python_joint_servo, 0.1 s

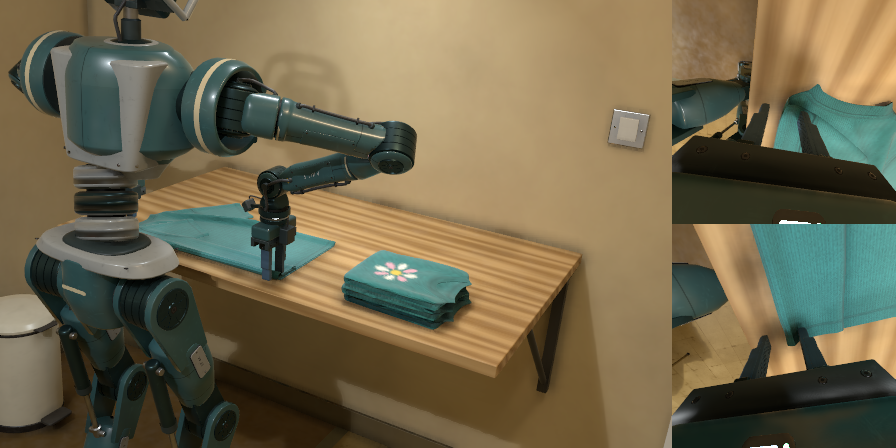R joints 75 59 -124 138 -135 68 2, 230 -218 825, 2 -1 -100, 100 -1 2, 40. L joints 72 61 -122 139 -136 68 0, 225 220 826, 2 0 -100, 100 0 2, 40. Torso joints 445. Base. Camera -1128 -1087 1544, 83 44 -35, 49 -87 7
right.servo_j([1.303, 1.032, -2.171, 2.407, -2.354, 1.182, 0.027])
right.gripper.move(0.040)
left.servo_j([1.262, 1.064, -2.135, 2.423, -2.366, 1.194, 0.003])
left.gripper.move(0.040)
torso.move(0.445)
base.move(0.000, 0.000, 0.000)

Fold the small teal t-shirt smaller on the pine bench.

right.servo_j([1.314, 1.043, -2.167, 2.420, -2.337, 1.187, 0.019])
left.servo_j([1.271, 1.071, -2.130, 2.437, -2.348, 1.204, -0.002])
